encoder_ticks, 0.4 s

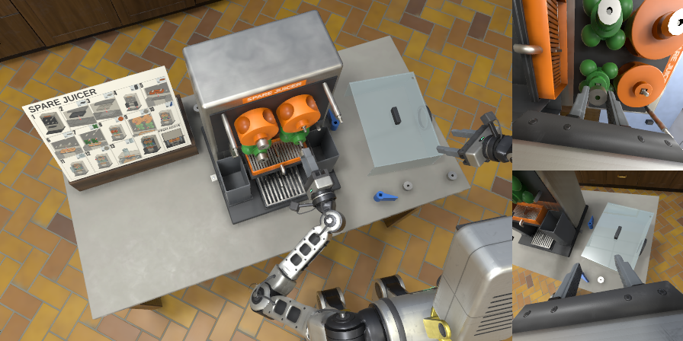R joints 46 42 -14 118 65 -100 9, 480 -213 336, 54 36 -76, 56 -83 0, 60. L joints 24 32 -42 121 -36 -65 149, 540 182 284, 99 13 0, 1 -10 99, 31. Torso joints 407. Base. Camera 133 408 1430, 32 -6 -95, -20 -98 0
2575,2521,1886,3396,2793,908,2149,60,2316,2416,1572,3429,1639,1309,3749,31,407,0,0,2048

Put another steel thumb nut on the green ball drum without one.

2575,2521,1886,3396,2793,908,2149,60,2331,2408,1576,3402,1647,1325,3745,21,407,0,0,2048
